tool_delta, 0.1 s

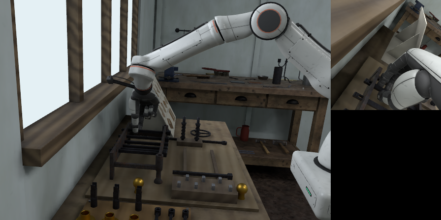R -97 380 1129, -6 100 0, 6 0 100, 4, tips 21 53 177, 34 78 178, 9 79 178, -15 61 79, -31 60 72. Base. Camera 481, 1 26 97, 100 -5 0

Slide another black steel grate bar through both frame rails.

R505500500500500500496t503521492i498490496m499491496r500501500l501500500 B500500500
